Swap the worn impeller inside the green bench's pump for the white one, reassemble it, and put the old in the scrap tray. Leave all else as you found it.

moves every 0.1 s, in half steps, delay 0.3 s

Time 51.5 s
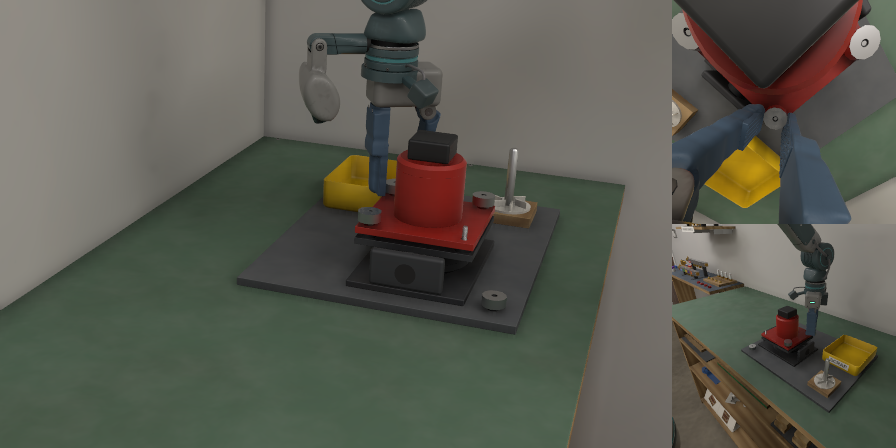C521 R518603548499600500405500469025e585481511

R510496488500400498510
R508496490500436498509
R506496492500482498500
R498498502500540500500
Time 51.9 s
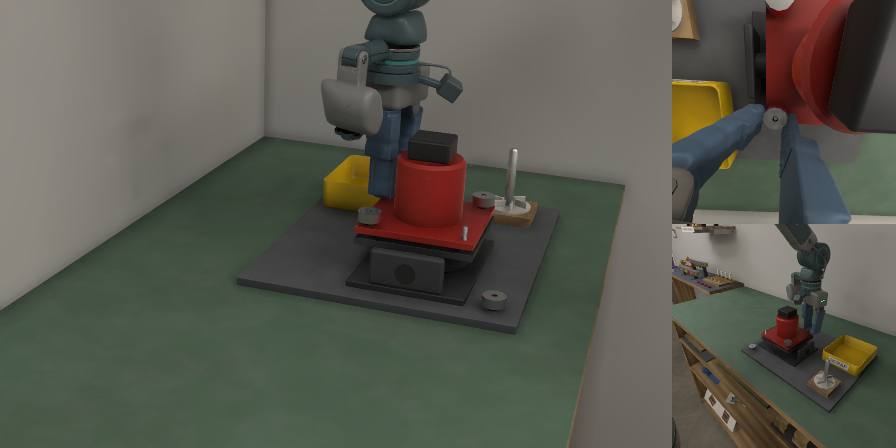C521 R518603545499600500455500411025e585480509

R494498510500584500500
R496498514500602500500
R498498514500606500500
R502496514500606500500
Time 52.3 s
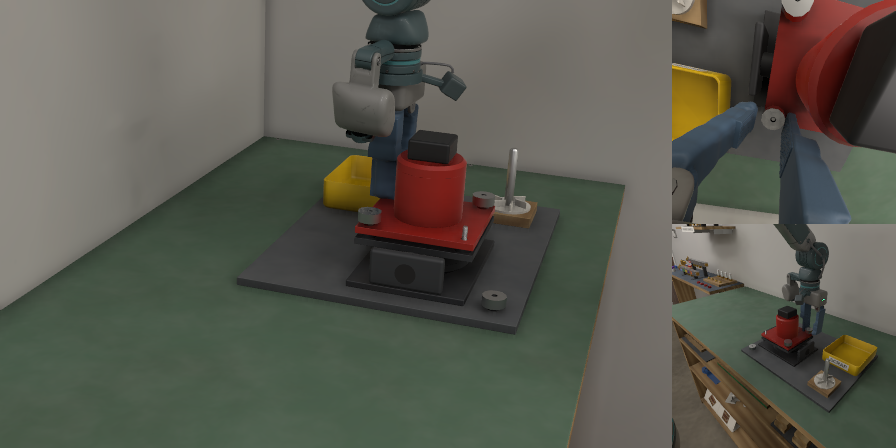C521 R518603545500600500453500412034e585480509

R504496514500606500500
R508498514500606500500
R510498512500598500466
R510498506500562500500
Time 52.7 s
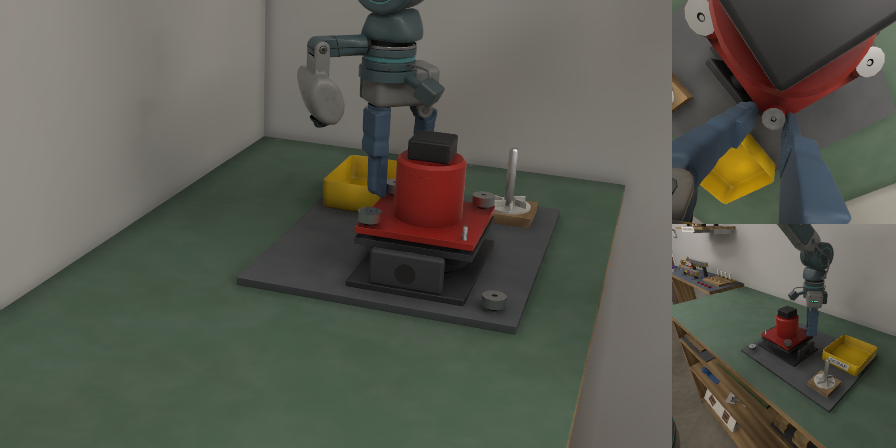C521 R517603548500600500404500471034e585481510

R508496500502516500500
R502496494502460502500
R498496490500416500500
R498496488500396500500
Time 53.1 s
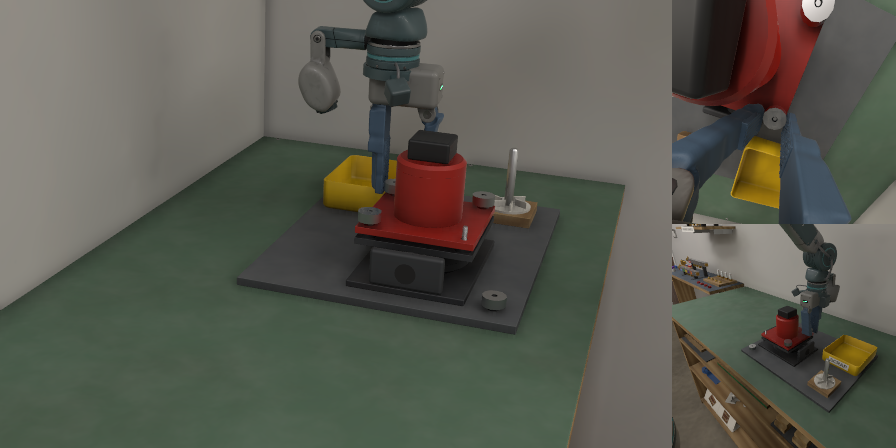C521 R519603550500600500404500527026e585481512

R500496486500392500500
R502496486500392500500
R506496486500392498500
R508496486500394498500
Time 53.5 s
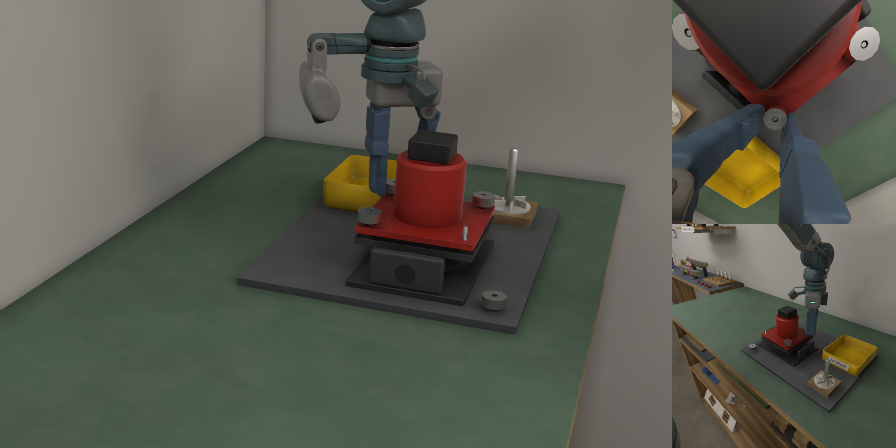C521 R518603548500600500405500468025e585481511

R510496488500400498510
R508496490500436498509
R504496494500484498500
R498498502500540500500
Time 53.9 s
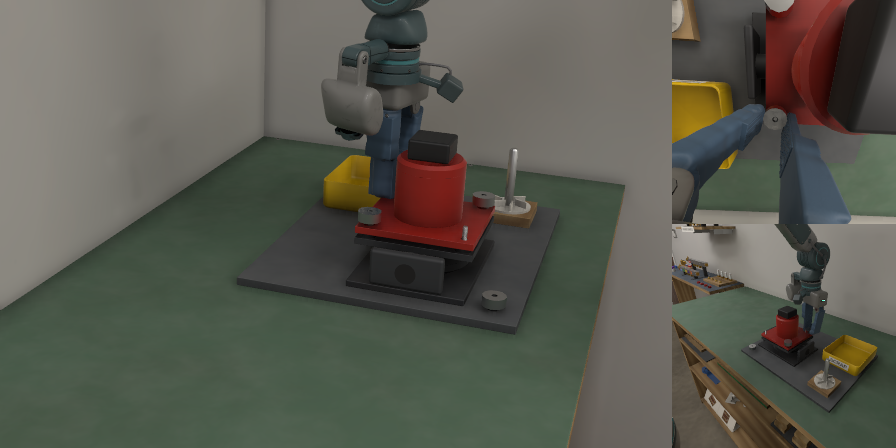C521 R518603545499600500455500411025e585480509

R494500508500582500500
R496498514500602500500
R498496514500606500500
R500496514500606500500
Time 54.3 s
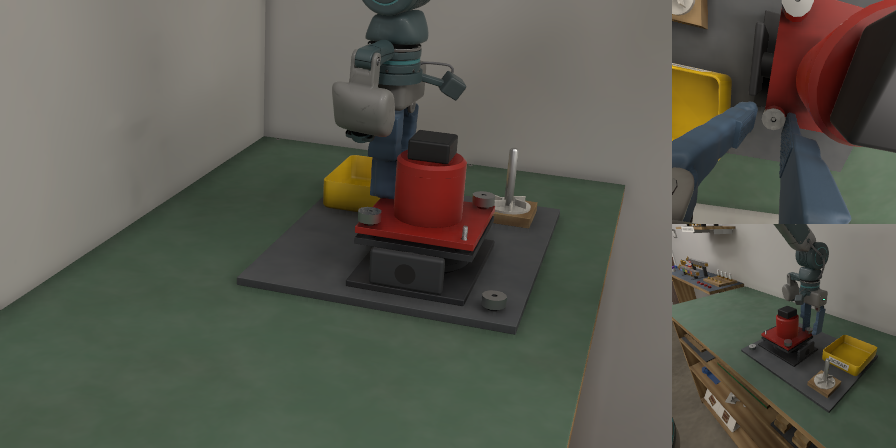C521 R518603545500600500453500412034e585480509

R504498514500606500500
R508498514500606500500
R510498512500600500466
R510496506500562500500
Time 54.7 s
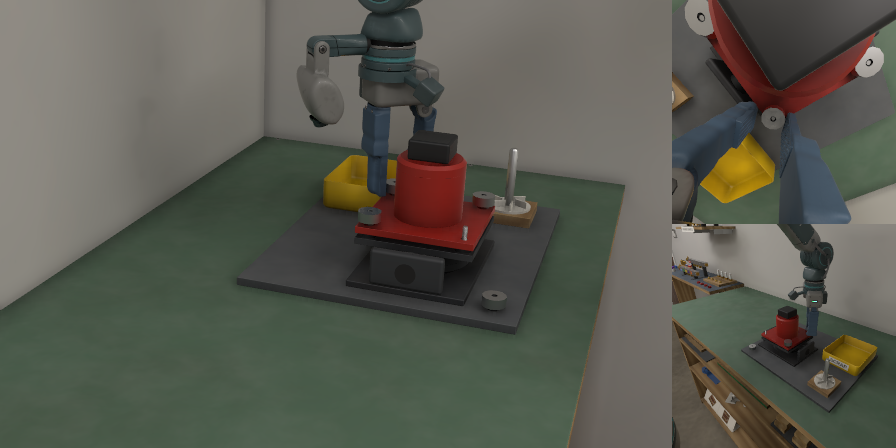C521 R517603548500600500404500471034e585481510

R510498500502516500500
R502496496502460502500
R498496490500416500500
R498496488500396500500
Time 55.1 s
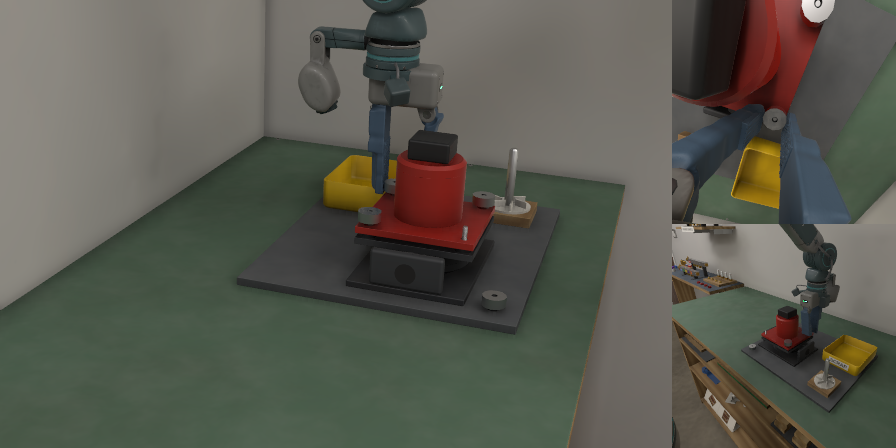C521 R519603550500600499404500527026e585482512

R500496486500392500500
R502496486500392500500
R504496486500392500500
R508496488500392498500
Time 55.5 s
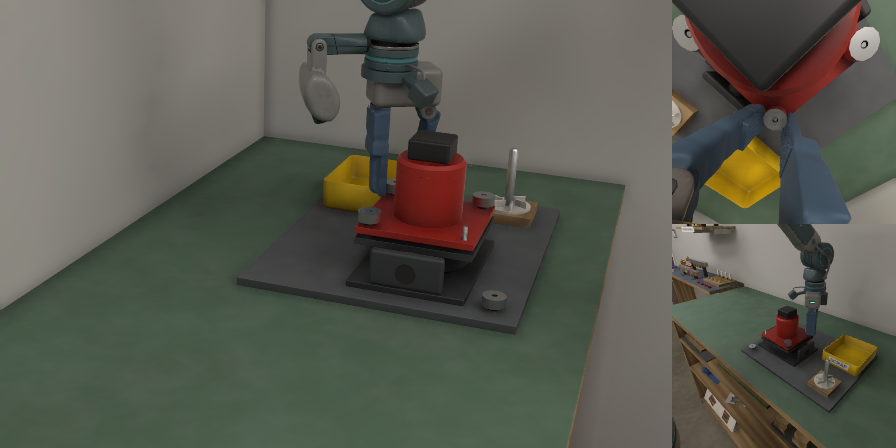C521 R518603548500600501405500469025e585481511

R508496488498400498510
R506496490500438498509
R502496494500484500500
R498498500500540500500
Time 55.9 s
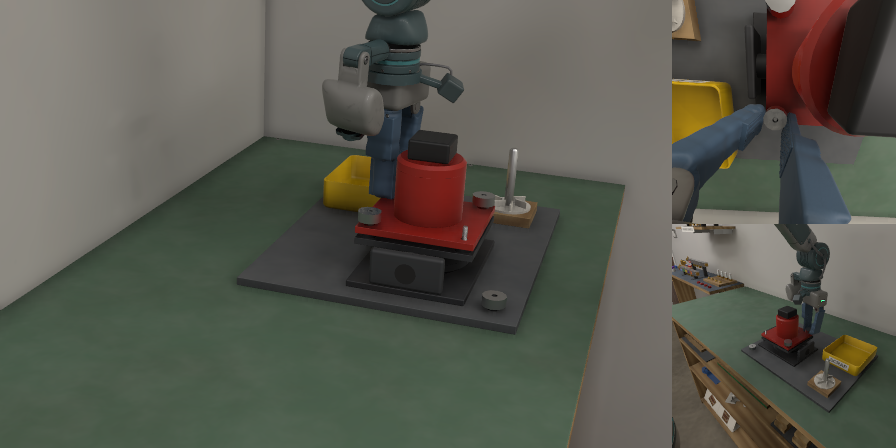C521 R518603545499600500456500410025e585480509

R496498508500584500500
R496498514500604500500
R498498516500606500500
R502498516500606500500
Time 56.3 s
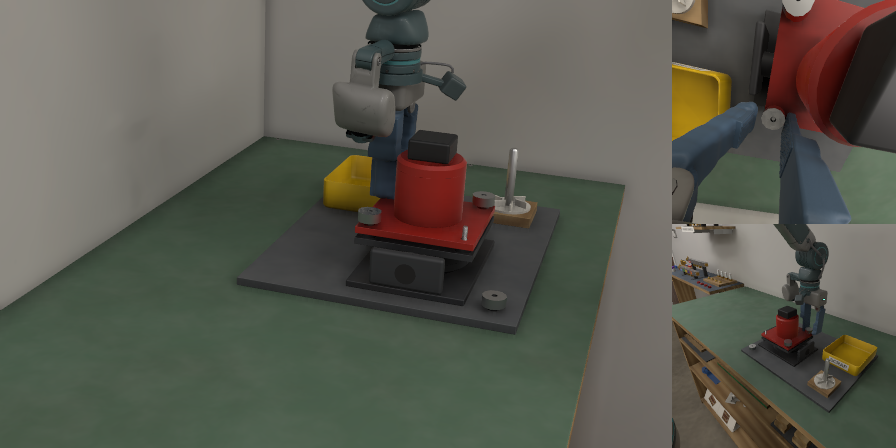C521 R518603545500600500453500412034e585479509

R504496514500606500500
R508496514500606500500
R510496512500598502466
R510498506500562502500
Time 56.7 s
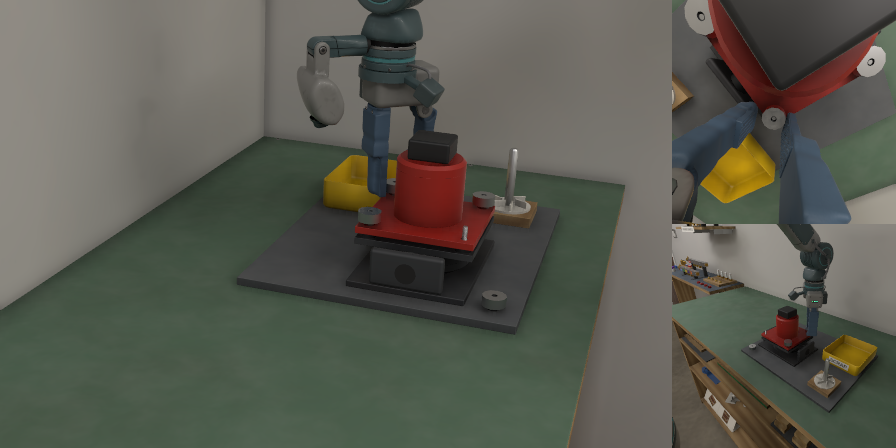C521 R517603548500600500404500471034e585481510

R508498500500516500500
R500496494500460500500
R496496490500416500500
R496496486500396500500
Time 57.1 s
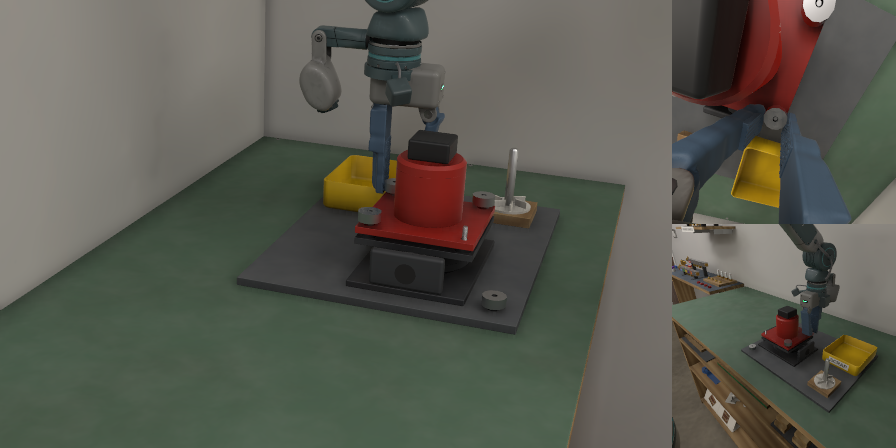C521 R519603550500600500404500527024e586481512

R498496484500394500500
R502496484500394500500
R504496484500394500500
R508496486500394500500
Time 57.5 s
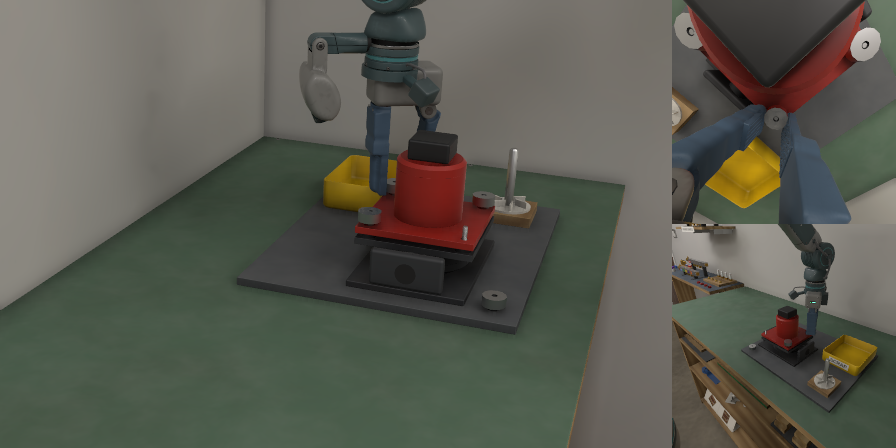C521 R518603548500600500405500467024e585481511

R510496488500402500500
R508496492500438500500
hold
hold
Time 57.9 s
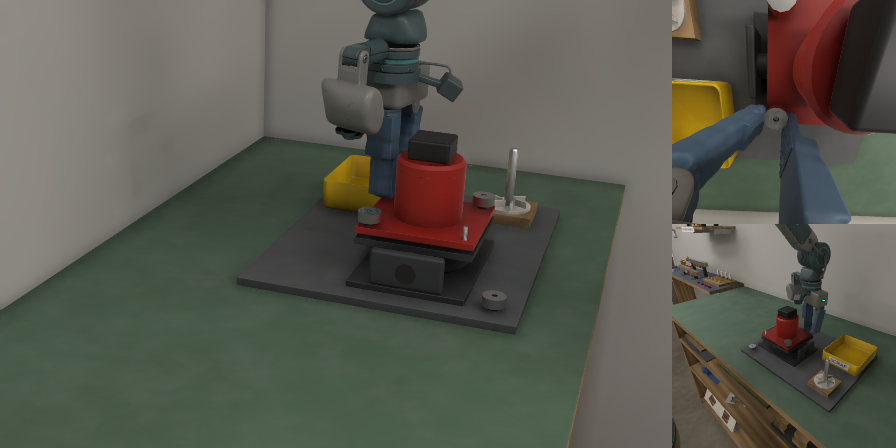C521 R518603545499600500456500410024e585480509

R504496498500500498500
hold
hold
R504496496500502500510
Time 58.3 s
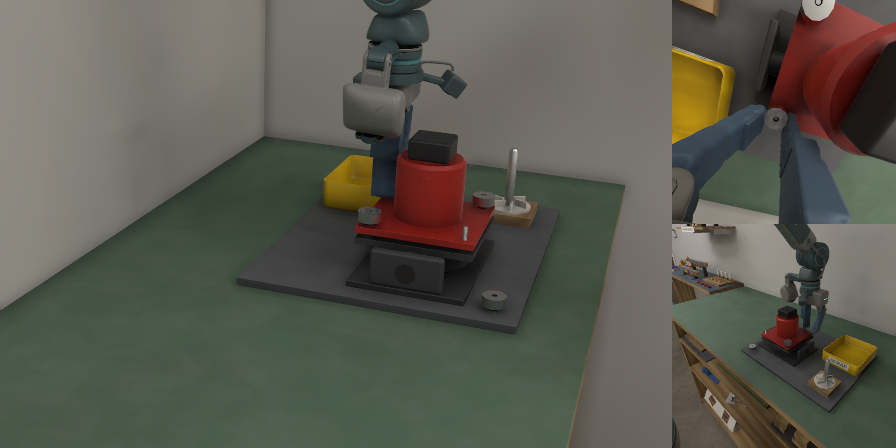C521 R518603545499600500473500404024e586479509

R502496494500508500500
R498496500500544500500
R494498508500584500500
R496500514500604500500
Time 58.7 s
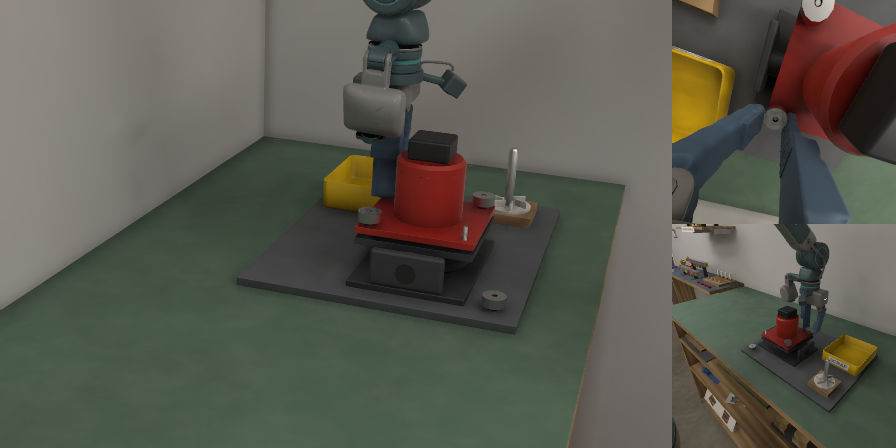C521 R519603544500600500473500404033e586479509

R498498516500606500500
R502496516500606500500
R504496516500606500500
R508498514500606500500
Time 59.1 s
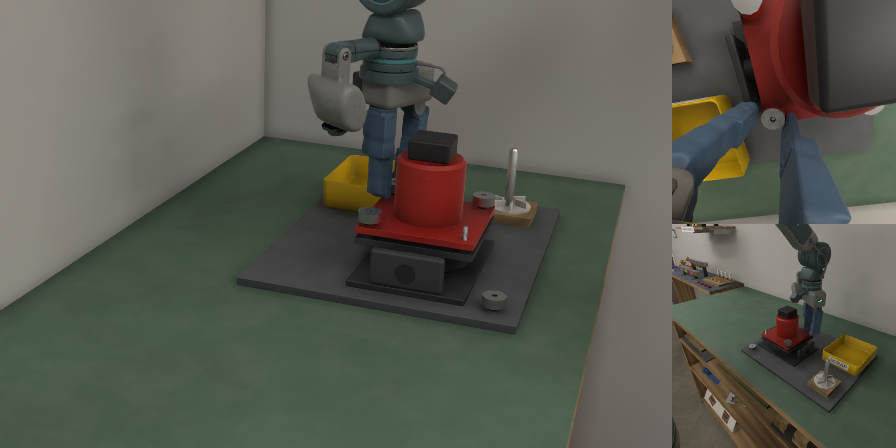C521 R517603546500600500423500436034e585480509

R510498512500598500466
R510498506500562500500
R508498500502516500500
R500496494502460502500
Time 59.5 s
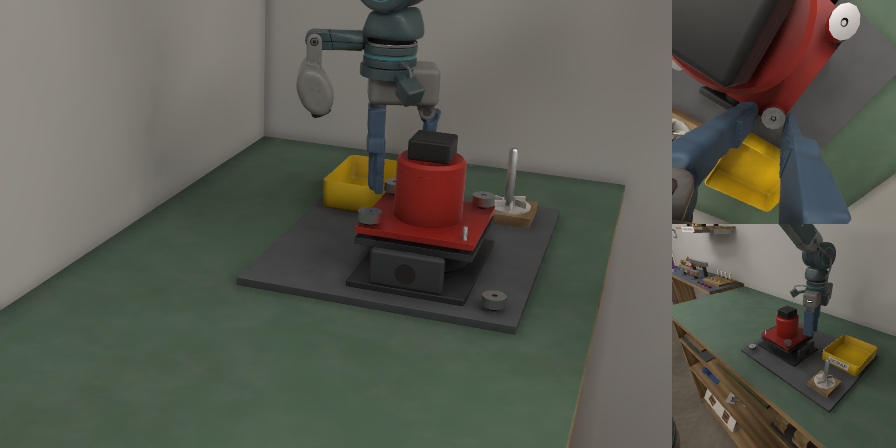C521 R518603550500600500400500509034e585482511

R496496490500416500500
R496496486500396500500
R498496486500394500500
R502496484500394500500
